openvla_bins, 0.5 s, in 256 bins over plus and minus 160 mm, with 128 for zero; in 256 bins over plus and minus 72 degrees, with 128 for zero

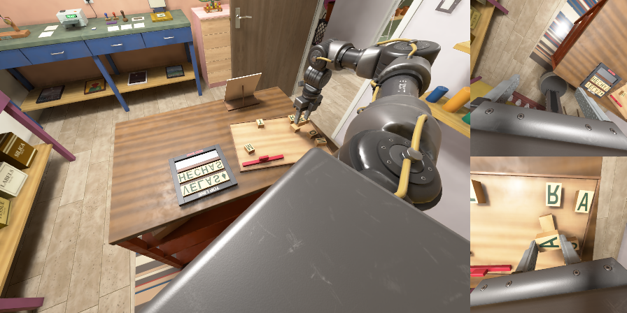R 308 -173 813, 1 61 79, 90 -35 25, 42. L -548 -20 244, 1 61 79, 73 -55 41, 110. Base. Head -43 53. Camera 1490, -1 -61 -79

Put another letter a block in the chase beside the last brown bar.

39 154 108 128 108 103 80 128 128 128 128 128 128 255 128 128 128 128 128
